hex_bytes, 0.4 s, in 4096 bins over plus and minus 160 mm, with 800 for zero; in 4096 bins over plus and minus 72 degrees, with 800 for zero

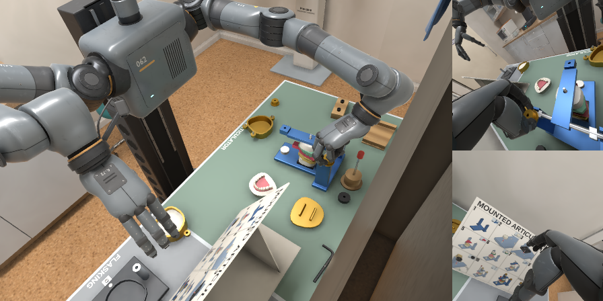R -202 457 264, 0 100 1, 69 1 -72, 96, tips 17 -13 122, 29 106 123, 6 107 125, -18 107 121. L 185 625 501, -3 100 -4, 96 4 27, 16, tips 17 -31 123, 25 -63 124, 6 -63 124, -14 -43 56. Base. Camera 766, -10 75 66, 99 14 0

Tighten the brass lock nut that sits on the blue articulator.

8008008008008008000008008008008008008008008008008008008007F68067FC8017F66E8CAF7F390985280E77582A800769836800800800800800800
